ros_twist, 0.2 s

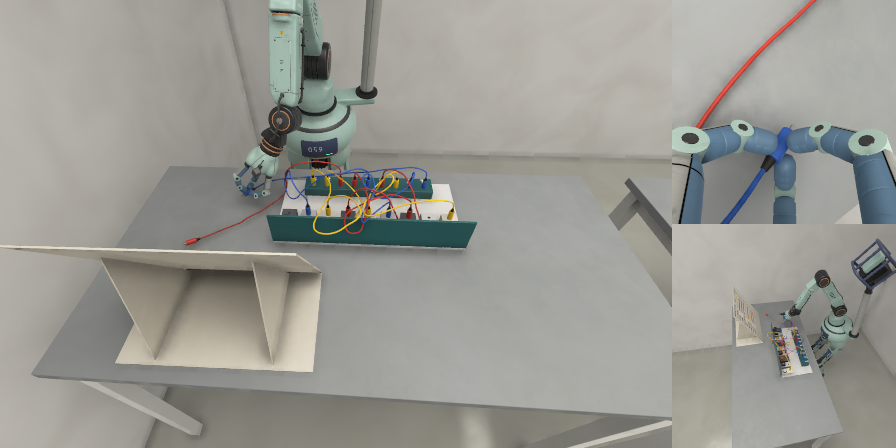R 395 -237 49, 18 -57 -80, -70 -64 30, 11, tips 0 -15 132, 10 6 136, -12 8 133. Base. Camera 1130 -36 688, -67 6 -74, 11 99 -2

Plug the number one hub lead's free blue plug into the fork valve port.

twist: {linear: {x: 0.000, y: 0.000, z: 0.000}, angular: {x: 0.00, y: 0.00, z: 0.00}}
gripper: {position: 0.000}
thumb: {thumb_x: 0.000, thumb_y: 0.000, thumb_z: 0.000}
index: {index_x: 0.000, index_y: 0.000, index_z: 0.000}
middle: {middle_x: 0.000, middle_y: 0.000, middle_z: 0.000}
cmd_vel: {linear: {x: 0.000, y: 0.000}, angular: {z: 0.00}}
